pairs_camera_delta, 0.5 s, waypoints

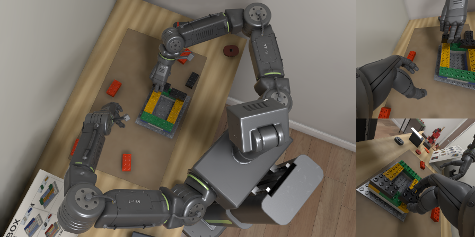R -61 -129 1333, -10 28 96, -38 88 -29, 27, tips 12 18 104, 19 58 105, 5 58 105, -8 35 47, -18 35 43. L -205 -2 1250, 31 37 87, 32 83 -46, 51, tips 13 -7 104, 21 -70 106, 5 -71 105, -8 -34 56, -18 -33 50. Base. Camera 1346, 10 -27 -96

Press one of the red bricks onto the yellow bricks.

R: position x=+4 y=+10 z=+23 rotation rx=-0.3 ry=+0.0 rz=-0.2 grip=-15 thumb thumb_x=+1 thumb_y=+15 thumb_z=-4 index index_x=-1 index_y=-7 index_z=-1 middle middle_x=+0 middle_y=-6 middle_z=-2 ring ring_x=+0 ring_y=+0 ring_z=+0 little little_x=+0 little_y=+0 little_z=+0 | L: position x=-56 y=+29 z=-14 rotation rx=+0.3 ry=-6.7 rz=-13.3 grip=+1 thumb thumb_x=+0 thumb_y=+0 thumb_z=+0 index index_x=+0 index_y=+0 index_z=+0 middle middle_x=+0 middle_y=+0 middle_z=+0 ring ring_x=+0 ring_y=+0 ring_z=-1 little little_x=+0 little_y=+0 little_z=+0 | base forward=+0 left=+0 turn_left=+0.0
